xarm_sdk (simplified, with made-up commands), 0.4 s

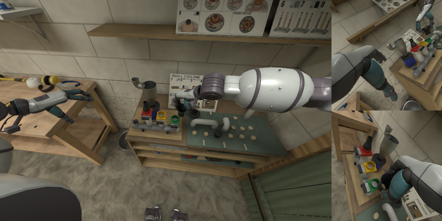R 556 -38 272, 0 0 -100, 75 66 0, 46, tips 21 23 153, 30 90 154, 6 88 155. L 444 482 334, 36 -20 -91, -79 45 -41, 119, tips 21 14 152, 30 -130 154, 6 -130 154. Base. Camera 122 8 754, 65 7 -75, 11 -99 0
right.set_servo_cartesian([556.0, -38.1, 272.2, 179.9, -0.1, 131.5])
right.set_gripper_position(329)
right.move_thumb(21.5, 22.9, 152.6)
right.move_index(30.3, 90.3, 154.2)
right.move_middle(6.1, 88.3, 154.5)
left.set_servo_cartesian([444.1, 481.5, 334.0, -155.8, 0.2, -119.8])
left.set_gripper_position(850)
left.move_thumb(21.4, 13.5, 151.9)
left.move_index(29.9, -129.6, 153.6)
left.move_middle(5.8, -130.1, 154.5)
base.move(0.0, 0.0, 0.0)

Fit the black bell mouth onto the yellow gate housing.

right.set_servo_cartesian([556.2, 58.8, 299.2, 179.6, 0.0, 122.7])
right.set_gripper_position(223)
right.move_thumb(22.2, 34.6, 151.1)
right.move_index(29.7, 80.4, 152.6)
right.move_middle(6.4, 83.5, 153.3)
left.set_servo_cartesian([444.3, 481.9, 334.5, -155.6, 0.2, -119.8])
base.move(0.0, 0.1, 0.0)
